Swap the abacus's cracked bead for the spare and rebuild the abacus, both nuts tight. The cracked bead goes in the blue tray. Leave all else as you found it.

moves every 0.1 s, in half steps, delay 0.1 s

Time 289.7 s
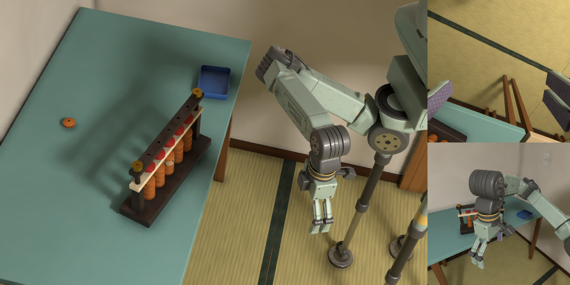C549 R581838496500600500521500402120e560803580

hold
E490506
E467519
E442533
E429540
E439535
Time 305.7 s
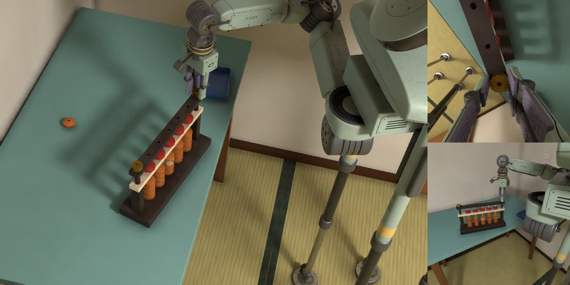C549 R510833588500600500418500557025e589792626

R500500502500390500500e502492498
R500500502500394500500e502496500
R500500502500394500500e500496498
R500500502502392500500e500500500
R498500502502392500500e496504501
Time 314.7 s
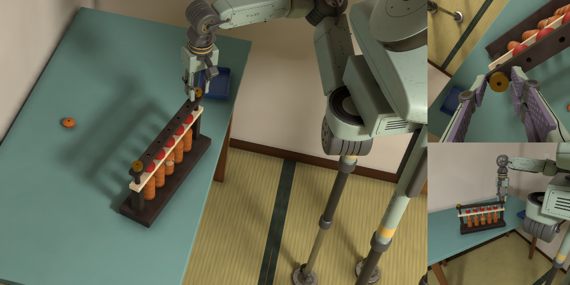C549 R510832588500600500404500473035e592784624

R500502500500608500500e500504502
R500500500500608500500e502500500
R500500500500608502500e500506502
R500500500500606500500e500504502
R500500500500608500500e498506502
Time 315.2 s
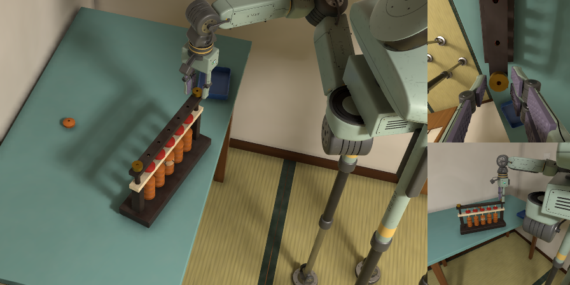C549 R510833588500600500426500567035e592784624

R500500500500606500500e502498500
R500500500500608500500e500500500
R500500500500610500500e502498500
R500500500500606500500e500502500
R500500500500606500500e502498500
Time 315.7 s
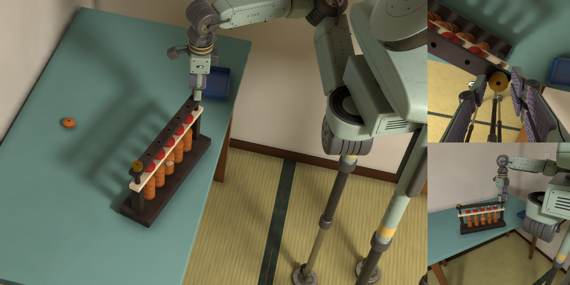C549 R510833588500600500517500599035e592784624

R500500500500608500500e500500500
R500500500500606500500e498506502
R500500500500608500500e498504502
R500500500500606500500e498502500
R500500500500606500500e500496498
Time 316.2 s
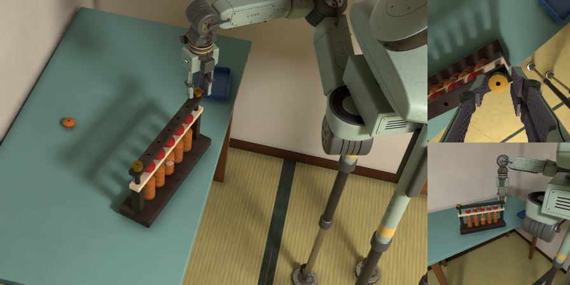C549 R510832588500600500593500538035e592784624

R500500500500606500500e500500500
R500500500500602500500e500498500
R500500500500562500500
hold
R500500500
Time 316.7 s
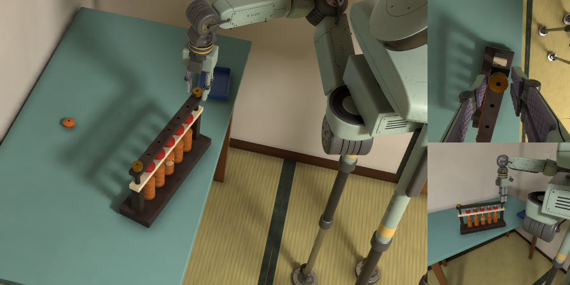C549 R510832588500600500596500471035e592783624

hold
R500500500500500500487
R500500500500498500500
R500500500500488500500
R500500500500450500500
R502500500500412500500
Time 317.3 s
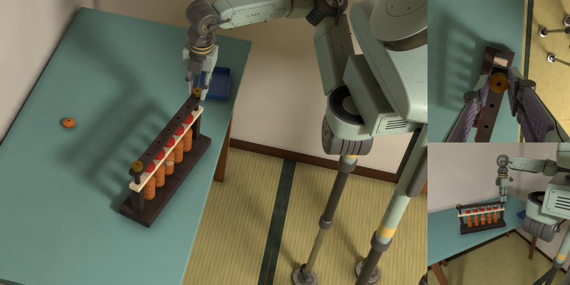C549 R510832588500600500599500487026e592785624

R502500500500396500493e484546513
R502500500500394500500
R502500500500392498500e495512503
R502500500502390500500e500494498
R502500500502392500500e504490497
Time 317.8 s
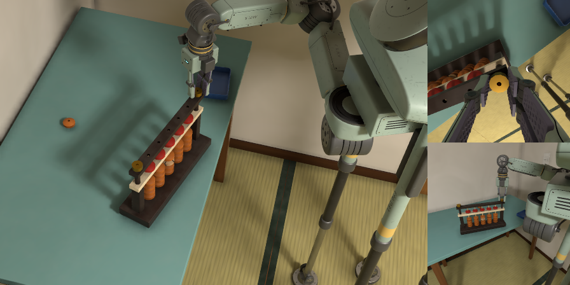C549 R510832588499600500566501575025e589792626

R502500502502390500500
R502500502500392498500e500500500
R502500502500392498500e500498500
R502500502502392500500e504490497
R502500502502392500500e500500500
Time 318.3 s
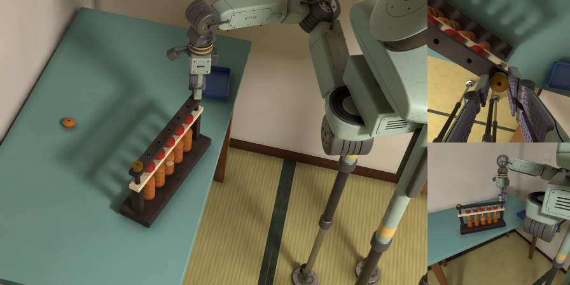C549 R510832588500600500472500596025e589791626

R500500502500392500500e500500500
R500500502500390500500e500500500
R500500502500392500500e502496500
R500500502500392500500e500500500
R500500502500394500500e500496498
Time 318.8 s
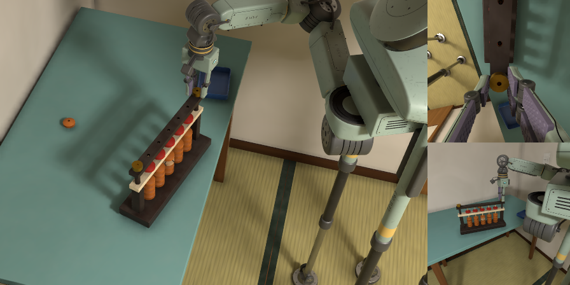C549 R510832588500600500404500527025e589792626

R500500502502394500500e500496498
R500500500502394500500e496506501
R500500500500392500500e498502500
R500500500500394500500e500500500
R500500500500394500500e502492498
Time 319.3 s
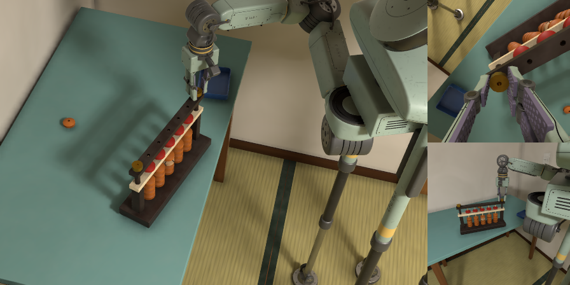C549 R510832588500600500425500433025e589792626

R500500500500394500500
R500500500500392500500e500500500
R500500500500392500500e498502500
R500500500500400500500
R500500500500438500500
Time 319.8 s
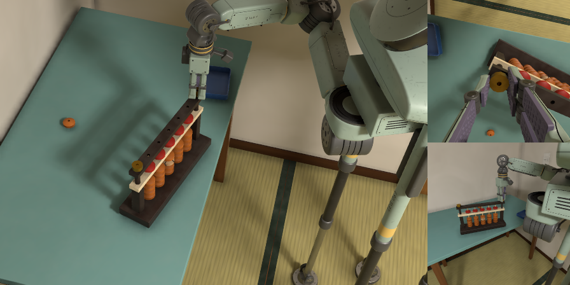C549 R510832588500600500514500401025e588794627

hold
hold
hold
R502500500500544500510
R502500500500590500500e515464491
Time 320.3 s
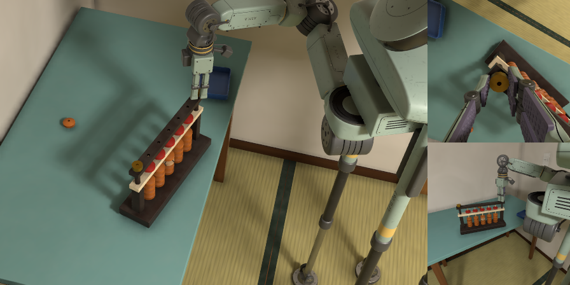C549 R510832588500600500511500401026e589794627

R500500500500606500500
R500500500500606500500
R500498500500606500500
R500498500498608500500e509480494
R500500500498606500500e505488497
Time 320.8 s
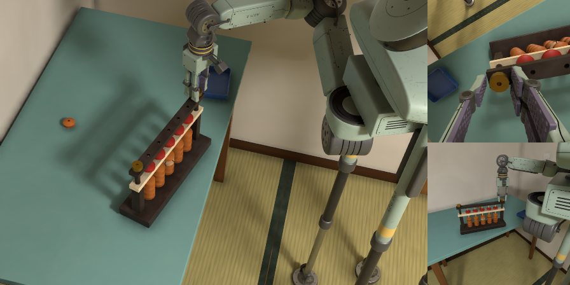C549 R510832588500600500422500437035e592784624

R500502500500608500500e498502500
R500500500500606500500
R500500500498606500500e502502502
R500498500500610500500e498506502
R500500500500608500500e496510503
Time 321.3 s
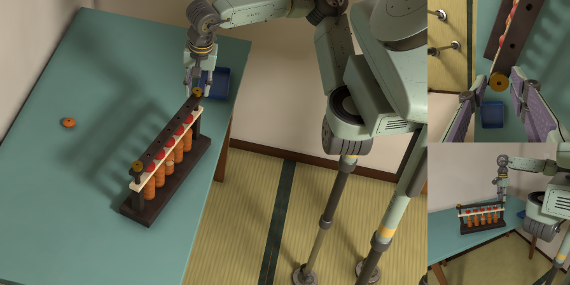C549 R510832588500600500405500533035e592784624

R500500500500606500500e502498500
R500500500500608500500e500500500
R500500500500608500500e500496498
R500502500500610500500e500502500
R500500500500606500500e502496500
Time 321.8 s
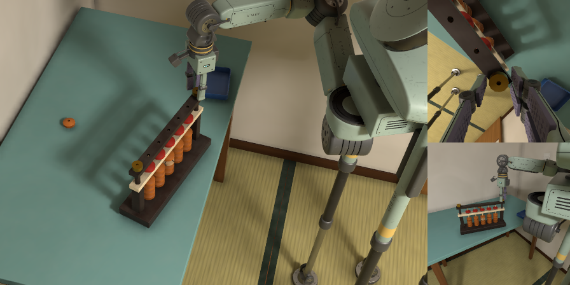C549 R510832588500600500477500597035e592784624

R500500500500606500500e500500500
R500500500500606500500e496508503
R500500500500608500500e500504502
R500500500500608500500e500500500
R500500500500606500500e502498500
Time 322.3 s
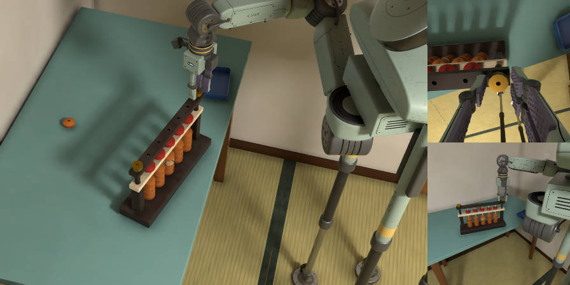C549 R510832588500600500570500572035e592784624

R500500500500608500500e500500500
R500500500500608500500e502496500
R500500500500608500500e500500500
R500500500500602500500e500500500
R500500500500562500500
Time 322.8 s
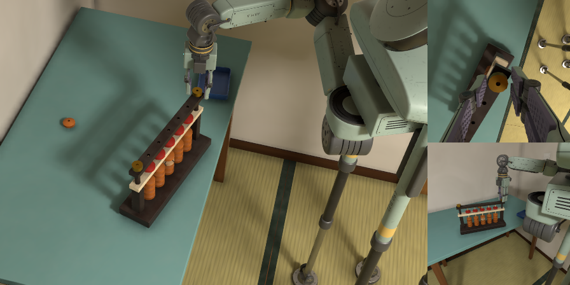C549 R510832588500600500598500482035e592784624

R500500500500522500500
hold
R500500500500500500500
hold
R500500500500500500486
R500500500500496500500
R500500500500486500500
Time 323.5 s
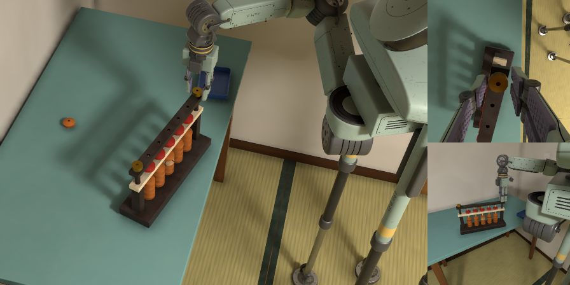C549 R510832588500600500596500472032e592783624

R500500500500452500500
R502500500500416500500
R502500500500396500500
R502500500500394500495
R502500500500390500500e493516504
